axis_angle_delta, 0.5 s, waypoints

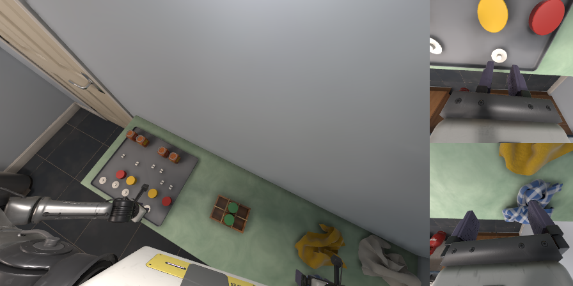R 50 -399 170, 0 0 -100, 0 -100 0, 94. L 100 343 81, 0 0 -100, -32 -95 0, 30. Base. Head 15 69. Camera 214 15 883, 35 9 -93, 26 -97 0

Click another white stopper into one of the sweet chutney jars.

right position: 0.0 0.0 0.0
left position: -0.2 0.6 -5.7; rotation: 0.00 -0.01 1.00 2.8
base: 0.0 0.0 0.0
head: 0.1 0.0
